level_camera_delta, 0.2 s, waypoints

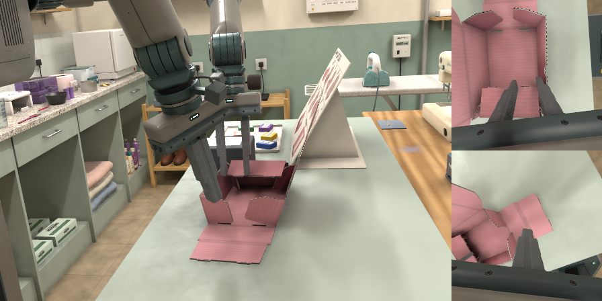R -43 295 734, 20 96 19, -76 28 -59, 0. L -2 336 964, 0 98 -19, -99 3 15, 39. Base. Camera 406, -2 29 96, 100 7 0

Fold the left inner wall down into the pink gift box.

R504500519508515500501 L508505499500500501501 B500500499
